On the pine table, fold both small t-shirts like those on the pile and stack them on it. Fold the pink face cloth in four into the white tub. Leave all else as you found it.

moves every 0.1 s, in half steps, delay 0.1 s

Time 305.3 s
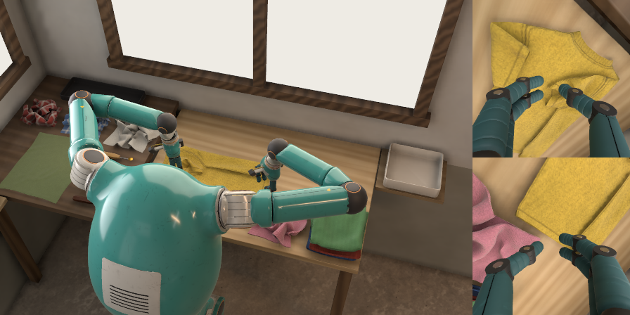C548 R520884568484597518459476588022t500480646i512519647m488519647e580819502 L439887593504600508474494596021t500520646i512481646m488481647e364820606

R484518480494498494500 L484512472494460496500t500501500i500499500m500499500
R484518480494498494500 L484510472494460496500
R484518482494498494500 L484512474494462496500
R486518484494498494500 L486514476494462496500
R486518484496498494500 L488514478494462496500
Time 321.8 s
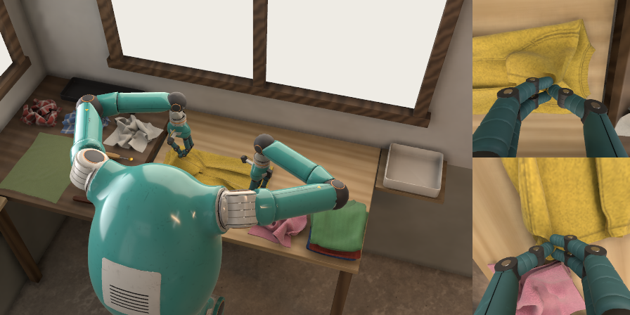C548 R514897570490599492559512580000t500495642i512506644m488506644e572839521 L443888610498599488408503538000t500505642i512494645m488494645e370825607

R504506510492524500500 L508524520
R504506508494522502500 L506518516500500502500
R500504504496512502500 L502512508500500502500
R500502502498504500500
R500500500
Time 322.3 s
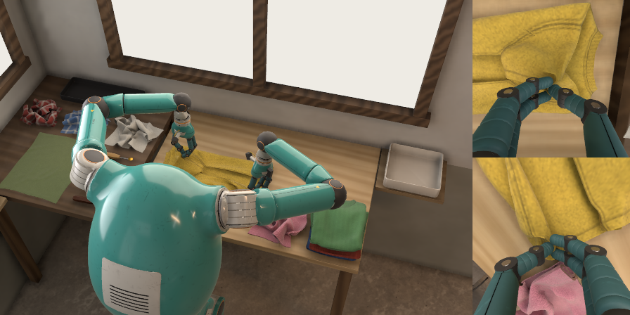C548 R515899572487598488572518567000t500495642i512506644m488506644e570840522 L445893615496599487408501538000t500505642i512494645m488494645e374827607

R500500500 L500500500
hold
hold
R500504500504490498500 L502502506498500502500
R500508502508482496500 L504504510496500502500
R500510502508478496500 L504506514494500502500
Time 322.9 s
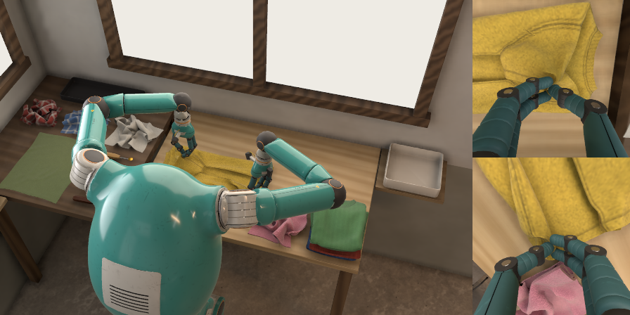C548 R515899573488599489571516569000t500495642i512506644m488506644e570840523 L445894615496599487407501538000t500505642i512494645m488494645e375827607

R500510502508476496500e502494504 L504508516
R500506502510480494500t500509496i500492497m500491497 L504508518496500500500
R498502500512484492500t500498500i500502500m500501500 L504508518496500500500
R498498498512484492500t500490503i500508502m500507502 L504506516496500502500
R498500496512484492500t500489503i500509502m500509502 L504506512496500502500
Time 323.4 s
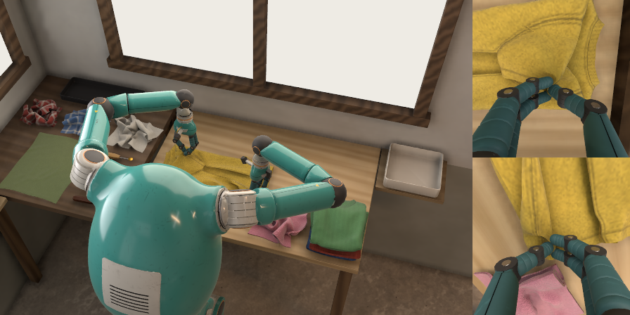C548 R515901573496600497556505583000t500494642i512507645m488507645e571840523 L446896620494598482407502538000t500505642i512494645m488494645e379829608

R498500496512484492500t500487503i500511502m500511502 L502504508
R498500498510486492500t500493501i500507501m500507501
R502500506506490494500i500504500
R504500512502494498500i500501500
R506500518502496500500
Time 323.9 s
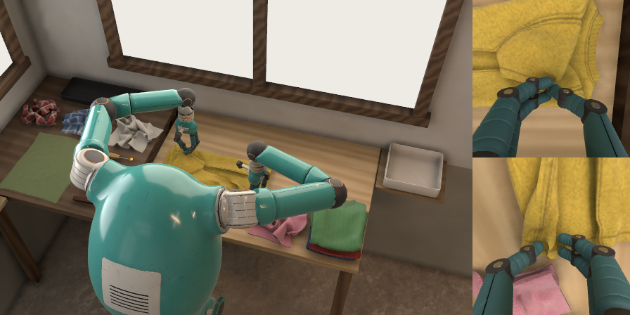C548 R515901573502600505545495589020t500481645i512518647m488518647e571839523 L447896621494598480407502538000t500505642i512494645m488494645e380829608

R506500522502496500500
R506500524500494500500
R508500526500494500500
R508500526502496498500
R506500524502496498500
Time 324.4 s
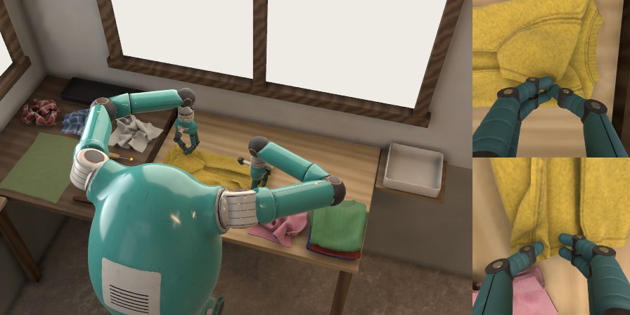C548 R516901579501600506541494591020t500481645i512518647m488518647e570839525 L447897621494598480407502538000t500505642i512494645m488494645e380829608

R506500518500496500500
R506498514500496500500
R506486508502494500500
R504474502504492500500
R506462498504492502500
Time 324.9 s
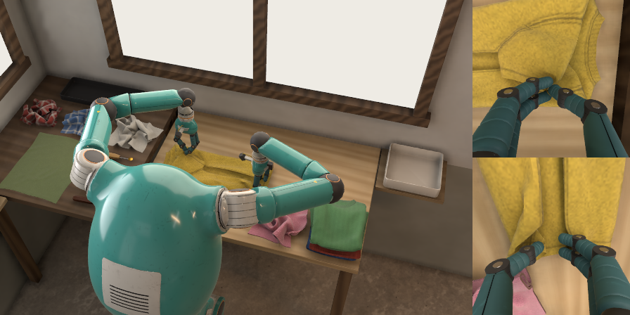C548 R518900584502600507537493593020t500481645i512518647m488518647e569839527 L447897621494598480407502538000t500505642i512494645m488494645e380829608

R508456496504492502500t500499500i500501500m500501500
R508460496502492502500
R506468498502492502500
R502482498
hold
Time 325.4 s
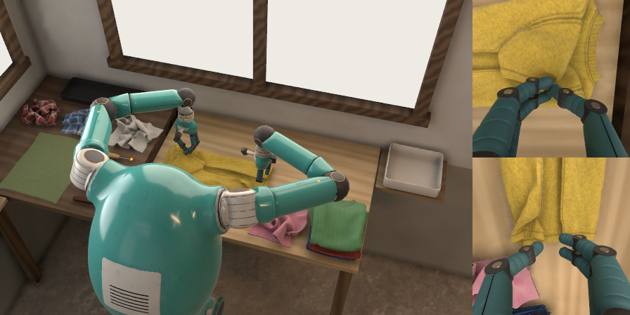C548 R520890583500600510530491595022t500480645i512519647m488519647e572833524 L447897621494598480407502538000t500505642i512494645m488494645e380829608

R500500500
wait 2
L500502502
L502506504
L502510506
L502510506
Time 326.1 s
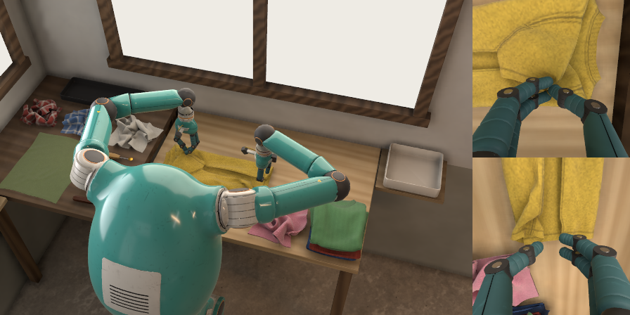C548 R520889583499599510530491595022t500480645i512519647m488519647e572832524 L447897622494598480407502538000t500505642i512494645m488494645e381829607

Lt500490495i500509496m500509496
Lt500502501i500499500m500499500
L500498502t500510503i500492502m500493502
Lt500512503i500491502m500491502
Lt500511503i500491502
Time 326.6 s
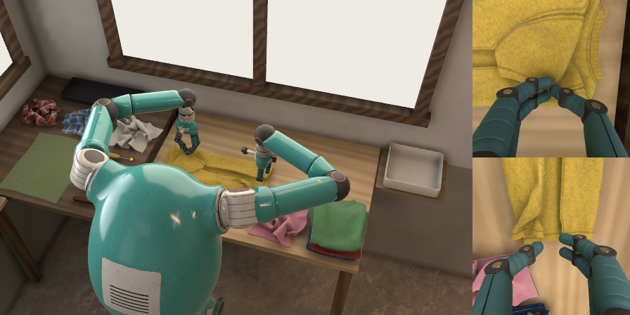C548 R520889583499599510530491595022t500480645i512519647m488519647e572832524 L447898623494598480407502538002t500510644i512491646m488490646e381830607

Lt500504501i500496500
Lm500499500
Lt500503500i500497500m500497500
Li500497500
L500496500i500497500m500497500
L502482502502500500500i500498500
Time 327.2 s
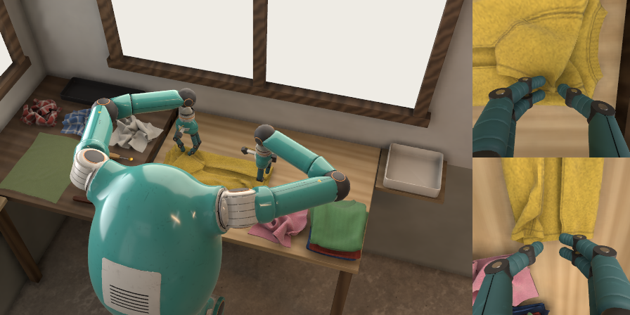C548 R520889583499599510530491595022t500480645i512519647m488519647e572832524 L447898623494598480407502538018t500518646i512483647m488483647e381830607

L504464502504500498500t500501500i500498500m500498500
L504452502506500498500t500501500
L502446500506500498500t500502500m500498500
L504450500506500498500i500499500
L504460500504500498500t500501500
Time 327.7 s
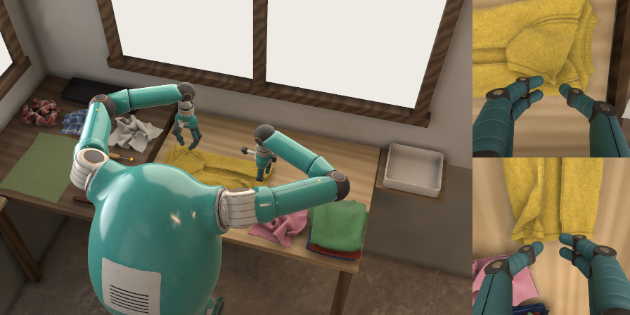C548 R520889583499599510530491595022t500480645i512519647m488519647e572832524 L448887623496599485407502538023t500521646i512481647m488480647e379824608

L502478500502500500500
hold
hold
L500500500
R500500500500498500500 L502500500500498500500
R500498498500488498500 L506500498502484500500e500492500
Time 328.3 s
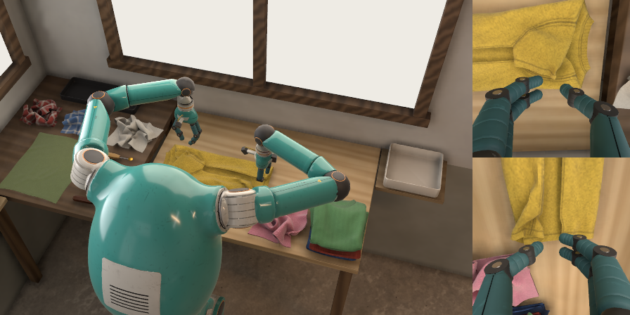C548 R520889583499599510530491595022t500480645i512519647m488519647e572832524 L448883623496599487407501538024t500521646i512480647m488480647e379823608

R498498496502476496500 L510498498504470500500
R498498496502472496500 L514498498506462500500
R498500494500472496500 L518500496506460500500
R498500494500470496500 L520498496506462500500
R498500492500470496500t500499500i500501500m500501500 L522496496506462500500t500501500i500499500
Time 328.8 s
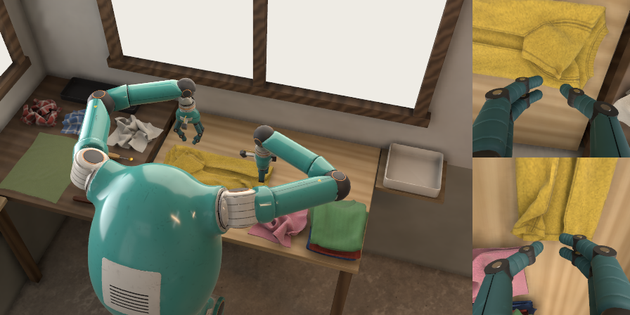C548 R519889582500599511511489599022t500480645i512519647m488519647e572831523 L451883623499599490401500512024t500521646i512480647m488480647e380822608

R498500492500470496500 L524496496506460500500
R498498492502470496500 L526496496506460500500
R498498492502472496500 L526496496506462498500
R496498490500472496500t500499500i500501500m500501500 L528496496506462498500m500499500
R496498490500470496500 L530496494506462500500
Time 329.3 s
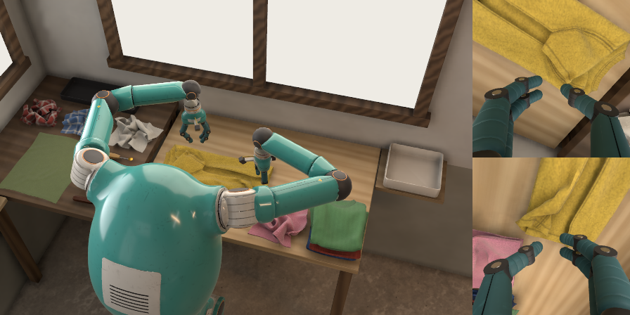C548 R519889580501599512480489597024t500479645i512520647m488520647e573830522 L459882622502600496404501473025t500522646i512479647m488480647e385822609

R498500490500470494500 L532496494506460500500
R498500490500472496500 L532496494506460500500
R496498490500472496500e504488498 L530496494504462500500i500499500e526492500
R496498490500470496500 L532496494506462500500
R498498492502470496500t500499500i500501500 L532496494506460500500
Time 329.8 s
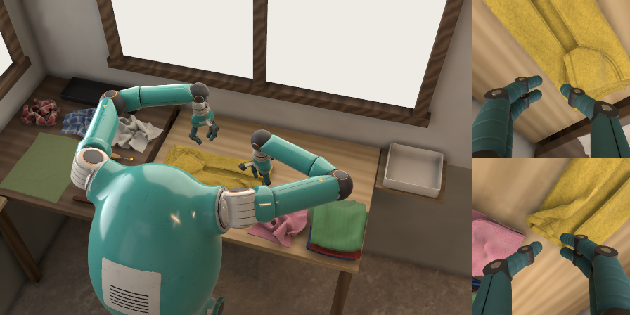C548 R518888577501599512456490589025t500478645i512521647m488521647e574828522 L466881620503600501418503443026t500522646i512479647m488479647e391822609

R498500492502472496500 L532496494506460500500
R498500492500472496500m500501500 L532496494506462498500t500501500m500499500
R498500492500470496500 L532496494506462498500
R498498492500470496500 L532498492506462500500
R498498494500472496500 L532498492506462500500
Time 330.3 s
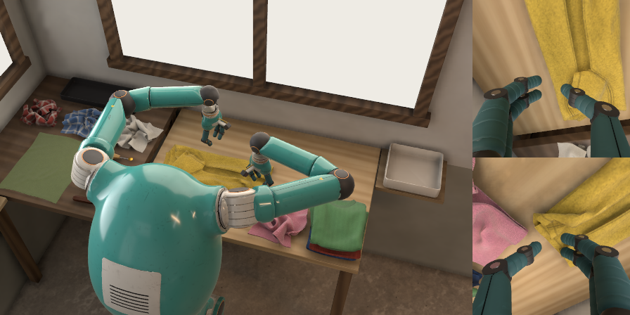C548 R517888575502599513431492572027t500477645i512522647m488521647e575826521 L476879619501600508446507416027t500523646i512478647m488478647e401821608

R498500496500472496500 L530500492504460500500
R498502498500480496500 L530500492504460498500
R498502498500488498500 L532502490502462496500
R498502500500490500500 L532504490500462494500
R498502500500492500500 L534506490500462494500
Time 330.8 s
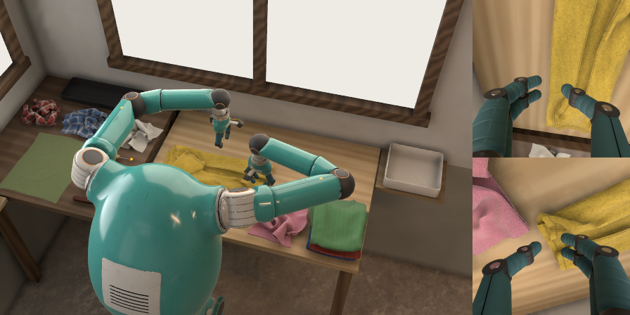C548 R517888574502599514419494558027t500477645i512522647m488522647e575826521 L483880617499599510476510403028t500523646i512478647m488478647e409822606

R498502500500492498500 L534508490500462496500e532500488
R498502500500492498500 L534506488500462496500
R498502500502492498500 L536506488502462494500
R498504500502492498500 L536508488502462494500
R498504500500492500500 L536508488500462494500
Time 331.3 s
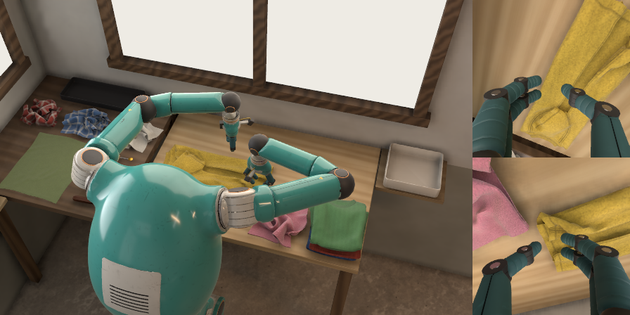C548 R516889574502599514415494552027t500477645i512522647m488522647e574826521 L493881614500599510512510401028t500523646i512478647m488478647e418823602

R498504500500492500500 L536508490500462494500
R498504500500492498500 L536510490500462494500
R498504500500492498500 L536510488500462496500
R498502500500492498500 L536510488500462496500
R498504500500492500500 L536510488502464494500
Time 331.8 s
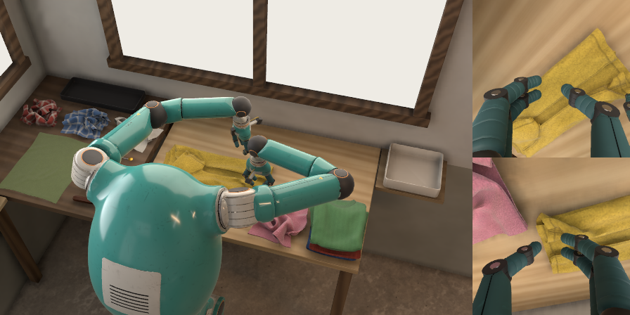C548 R516890574502599515411495545027t500477645i512522647m488522647e574827521 L502884611501599510547509412028t500523646i512478647m488478647e427825597

R498504500500492500500 L534510488502464494500
R498506500500492498500 L532510490500462496500
R498504500500490498500 L532512490500462496500
R498504500500490498500 L532514490500462494500
R498504502502492498500 L532512490502462494500
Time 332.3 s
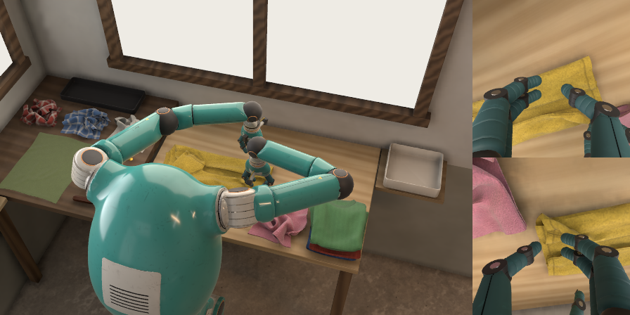C548 R515891574502599515407496537027t500477645i512522647m488522647e574827522 L511887608501599511575506434028t500523646i512478647m488478647e437827590

R496506502502492500500 L530512490502462494500e530496474
R496506500500492500500 L528514490500462494500
R498506500500492498500 L526516492500464496500
R498510500 L522522492500476498500
R498514500 L518528490500488498500
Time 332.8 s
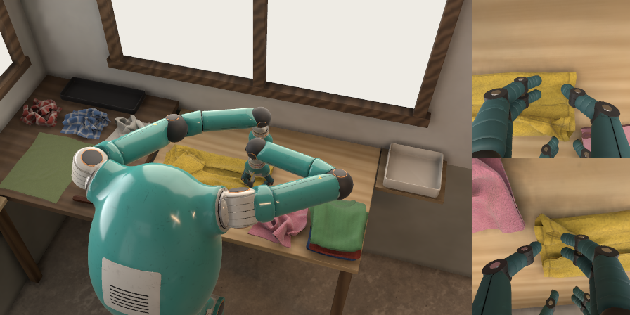C548 R514892574502599516405497530027t500477645i512522647m488522647e574828522 L519890605502599512593503464028t500523646i512478647m488478647e445827582

R498518500 L514532492
R498516502 L510530494502496498500
L506518496
R500502500 L502506498500500500500
hold
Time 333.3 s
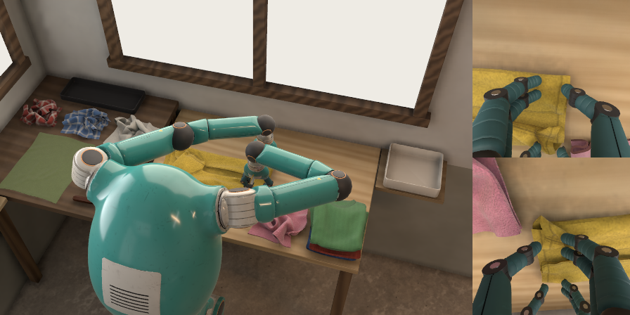C548 R514896575502599516405498530027t500477645i512522647m488522647e573830523 L523898603502599512596502471028t500523646i512478647m488478647e450830576

hold
R500508500 L500506502
R500518500 L500514502
R498526500 L500520500
R498528500 L500522500
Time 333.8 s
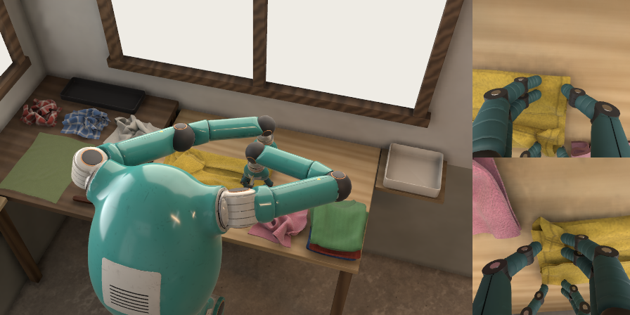C548 R514898574502599516405498530027t500477645i512522647m488522647e573831522 L523899603502599512595502470028t500523646i512478647m488478647e450830575

R498526500 L498522500
R500520500 L498518500
R500512500
L500504500
Ri500502501
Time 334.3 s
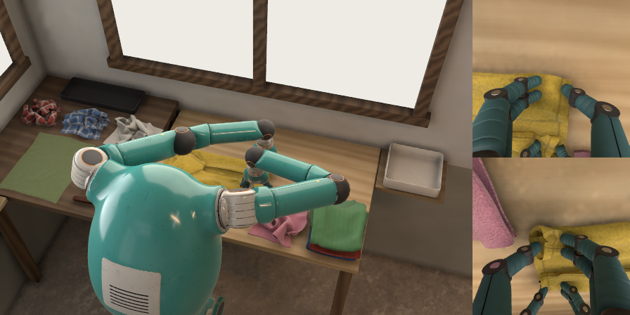C548 R513903575502599516405497530026t500477645i512520646m488521647e572834522 L522903603502599512595502470027t500523646i512478647m488479646e451832573

Ri500503501m500501499
R502508498i500503502m500502500
Ri500503501m500500499 Lt500499500i500501500
R500508500t500503499i500499500m500497499 L500504500t500498500m500500501
Rt500507498i500496500m500494499 L500506502t500497500i500502500m500502501
R498508500t500513496i500492499m500490498 L498506502t500495499i500504499m500503500
Rt500517493i500489497m500487496 Lt500491497i500507498m500506499
R500508500t500515494i500488497m500488496 L498506502t500487495i500511497m500510497
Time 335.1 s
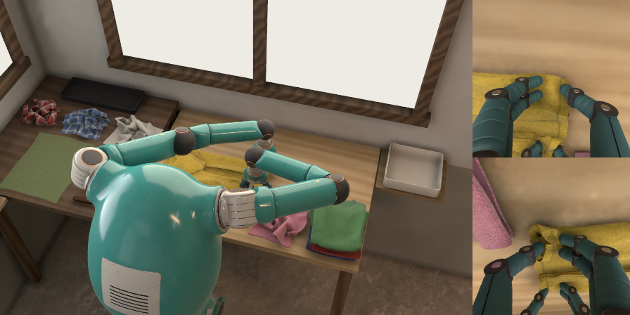C548 R513903575502599516405497530016t500483643i512517644m488516645e572835523 L522903603502599512595502470023t500520646i512480647m488480646e451832573

Rt500509497m500491498 L498506500t500488495i500510497m500510497
R500504500t500502501i500496501m500496500 L498504500t500492497
Rt500500502i500499502 L498502500i500504499m500505500
R500504500t500499501m500498500 L498502500t500498500m500503500
R498504500t500502500i500498501m500497500 L498502502t500496500i500504500m500504500
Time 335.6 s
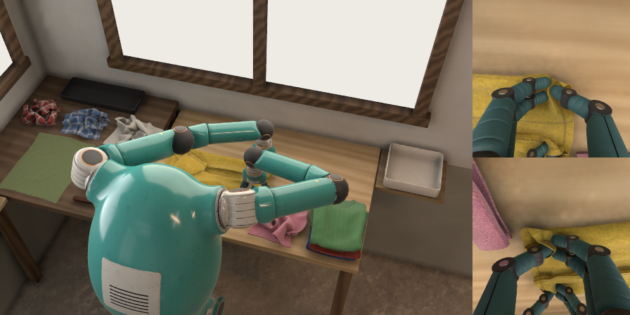C548 R512903575502599516405497530000t500494641i512508643m488508643e572835523 L521904603502599512595502470000t500508641i512491644m488489643e450833575

Rt500509496i500493498m500491497 L498502502t500489496i500509497m500510497
R498504502t500513494i500491497m500489496 L496502500t500486494i500511496m500512496
Rt500514493i500490496m500488495 Lt500486493i500512495m500512495
R498506500 L498502502t500486493i500512495m500512495
R498504500 L498502502m500512495
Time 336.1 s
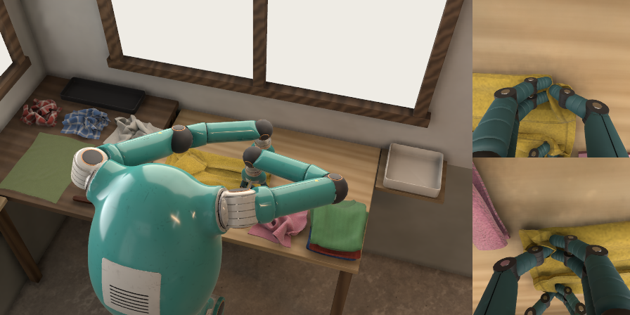C548 R512903575502599516404497530000t500495641i512506643m488506644e571835524 L520904604502599512595502470000t500506642i512493644m488492644e448833577

R496504502 L496504502i500512495
Lm500513495
Rt500514493i500491497m500488495 L496502502i500513494
R498504500 Lt500485492
hold
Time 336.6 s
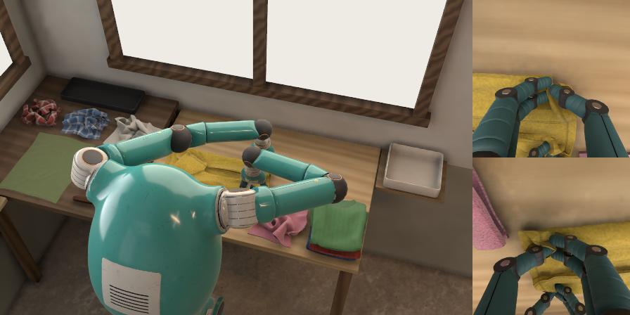C548 R511903575502599516405498530000t500495641i512505643m488506644e571836525 L520903604502599512595502470000t500506642i512493645m488492644e447834578

Ri500490496
R498506500t500515492m500487494
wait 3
R496494500 L496492502
R492480502 L492478504
R490464504 L490464504i500513494
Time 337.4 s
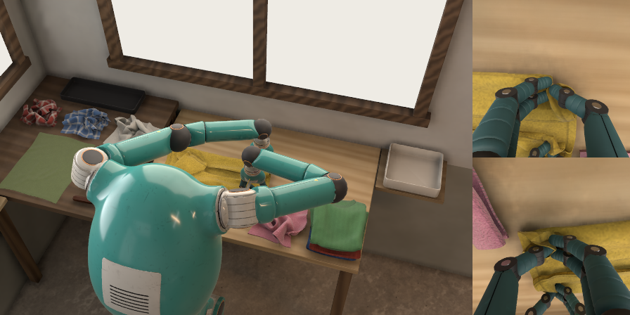C548 R511902575502599516405498530000t500495642i512505643m488505645e571836525 L519902604502599512595502470000t500506642i512493644m488492645e446834579

R488454504 L488454504m500513494
R486450502e498472518 L488450502e480474530
R486450502 L486448502
R488450504 L486450504
R488452504 L488454504
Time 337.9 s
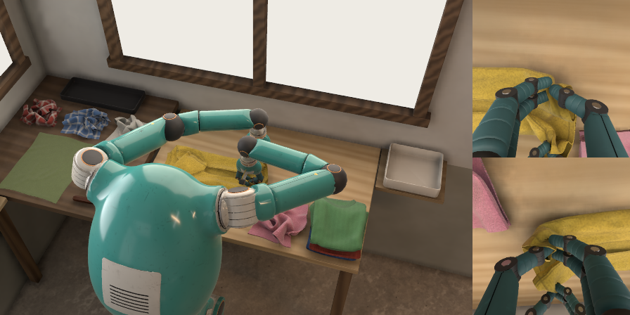C548 R507890576502599516405498530000t500495642i512505643m488505645e570830529 L516889605502599512595502470000t500506642i512493645m488492645e441829586

R490462502 L490462502
R492472502 L494470500
R496484500 L496482500
hold
hold
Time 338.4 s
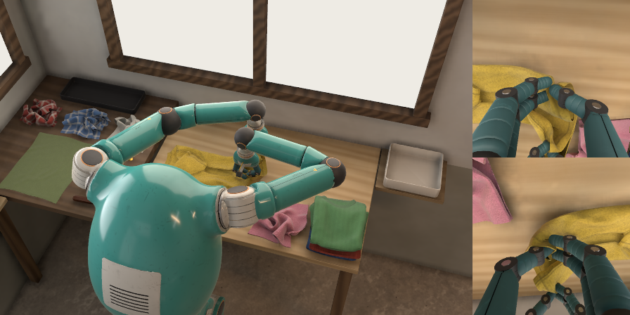C548 R505882577502599516405498530000t500495642i512505643m488505645e569826532 L514881605502599512595502470000t500505642i512493645m488492645e438825590

hold
hold
hold
R488490500498498500500 L492492506498504500500
R476480500498496498500 L480480514498510498500
R466472500498494498500 L470472520498512496500
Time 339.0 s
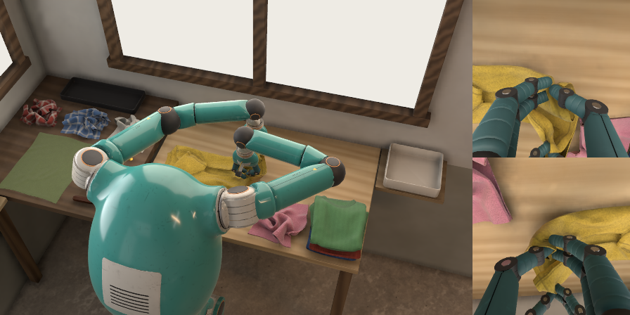C548 R504880577502599515404498529000t500495642i512505643m488505645e569826533 L513880606502599511595501468000t500506642i512493645m488492645e438825590

R460466498498494498500 L466468522496512496500
R456462498498494498500 L464462522496512498500
R452462498498494498500 L462462524498512498500
R452466498498494498500i500490496 L460466524498512498500
R450472500498494498500 L456472522496512498500e454486526
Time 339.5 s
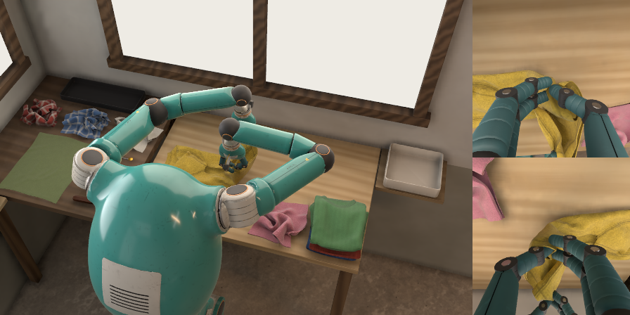C548 R492871576504599514403500523000t500495642i512505643m488506645e562823544 L504871612507599509590498458000t500506642i512493645m488492645e427822598

R448480506498494496500e452478550 L452478522494508498500
R442486508496494494500t500515492e444462554 L448484524492502496500
R438488512496496492500e436456556 L444490524492500496500
R436490512496496492500e432454552 L440492524492500496500
R438492512498494494500i500489495e432466544 L440492522492500498500
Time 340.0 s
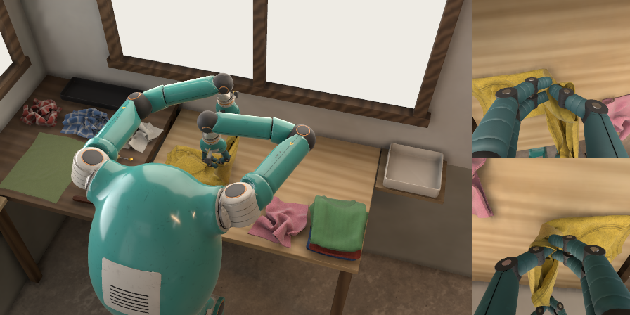C548 R477866578508599511402506519000t500495642i512504644m488506645e548816558 L490866618510599503588492454000t500506642i512493645m488492645e413821605

R442492512498494494500m500486493e434478538 L444490520492500498500
R450494510496494492500e438474532 L454494516492500496500
R460494508496496494500e450466522 L464496516494500496500
R478496504500498496500e472474510 L480496508496500498500
hold
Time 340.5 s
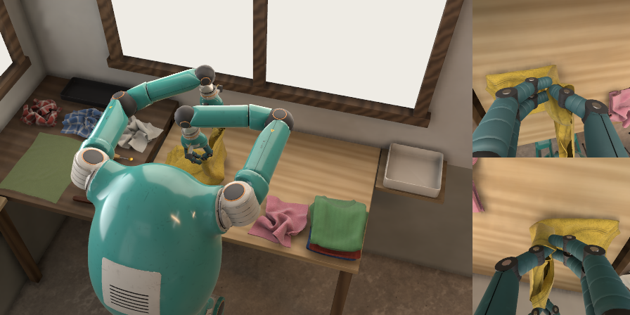C548 R464864581514599509402513514000t500495642i512504644m488506645e531807568 L477864623513599496588486454000t500505642i512493645m488492645e399822608

L500500500
hold
hold
hold
hold
hold
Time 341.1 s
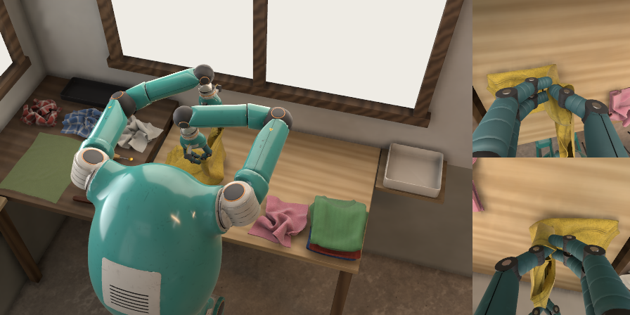C548 R464864581515598510402513514000t500495642i512504644m488506645e530806568 L477864623513599496588486455000t500505642i512493645m488492645e398822608

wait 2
R488508506498502494500 L488508504496500496500
R474516510496504490500 L474516508492498490500
R460522512496504486500 L462522512490496488500
R456526514496506486500t500515492e428492520 L456526514492494488500
R452530514498506488500e422482516 L452530514492496488500
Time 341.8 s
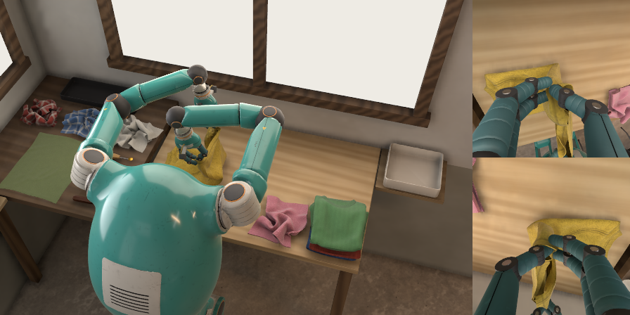C548 R459867583521597507403520515000t500495642i512504644m488506645e521807571 L472867625519598492588480457000t500505642i512493645m488492645e392826608

R450530516498506488500 L450532514490496488500
R452530516498504488500 L452530514490496488500
R456534514498504488500 L454534514490496490500
R460534514498504486500 L458534512492496488500
R462538512498504486500 L462538512494498486500
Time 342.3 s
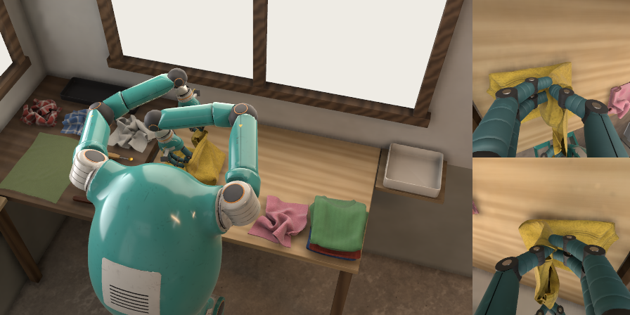C548 R446876587534594503408533520000t500495642i512504644m488506645e496809574 L459876629531594484586466463000t500505642i512493645m488492645e373836605

R464540512498504486500 L464542510494498486500
R466542512496502486500 L464542510492498486500
R466542512496502488500 L466540510492498486500
R468540512498502488500 L470538510492498484500
R474534510498502486500 L474534508494496484500
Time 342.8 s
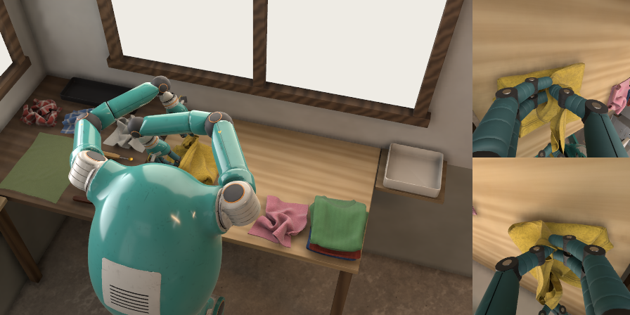C548 R438886590545589499413545521000t500496642i512505644m488506645e481815572 L450886631542588479582453467000t500505642i512493645m488492645e365842601

R480526506498502486500t500515492 L478526506494498486500
R488514504 L488514504
L496506500498500498500
Rm500485493
hold
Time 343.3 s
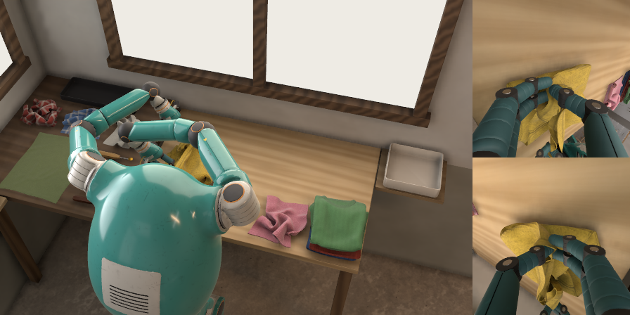C548 R433891592553585497418552522000t500496642i512505644m488506645e469820568 L446891632550583476578444471000t500505642i512493645m488492645e360847598

R500500500
hold
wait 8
R494504502502502502500 L496504502498498498500
R490508504504502504500 L488508504498498494500
R484512506504502504500 L482512506498498492500
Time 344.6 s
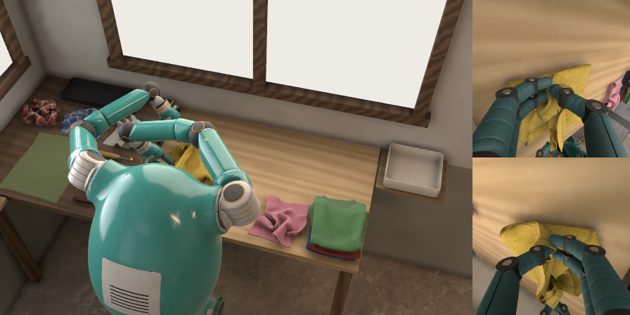C548 R433892592552585497417551523000t500496642i512505644m488506645e469820568 L446892632551583476578444471000t500505642i512493645m488492645e360847597

R482512508504502504500 L480512506498498494500
R482514510506500504500 L478514506496498494500
R482514510506500504500 L480514506496496494500
R484512508504500506500 L482512504496496494500
R488510506504502506500 L486510504498498494500
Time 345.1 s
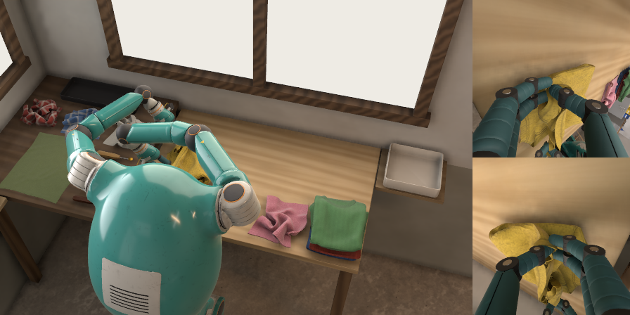C548 R429895594549587501416547526000t500496642i512505644m488506645e466823566 L441895634556579475575438475000t500505642i512493645m488493645e356850595

R494506504 L492506502
hold
hold
hold
hold
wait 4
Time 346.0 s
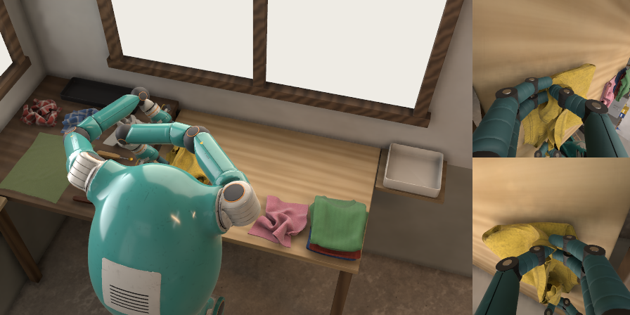C548 R427897595547588502415545527000t500496642i512505644m488506645e465823566 L439896634559577475573436476000t500505642i512493645m488493645e354851593

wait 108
R500500500502500510500 L500502500506500514500
R500502502502498518500e540486518 L500504500512500528500
R502504504502498522500 L500504498514500534500
R500506504502500522500 L498506498514500534500
R498506502502500522500 L498506498514500536500
